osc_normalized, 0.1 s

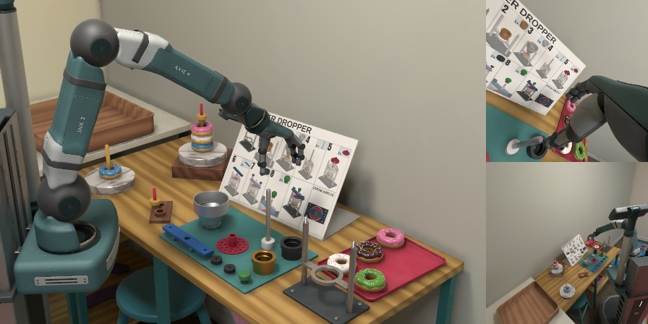R 553 230 235, 9 -3 -100, 89 46 6, 83, tips 15 -2 124, 21 96 125, 4 96 125. Base. Camera 383 -1345 971, 4 91 -42, 100 -5 -1

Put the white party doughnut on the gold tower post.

[0.113, -0.097, -0.021, -0.045, 0.023, -0.012, -0.72, 0.000, 0.000, 0.000, 0.000, 0.000, 0.000, 0.000, 0.000, 0.000, 0.000, 0.000, 0.000]
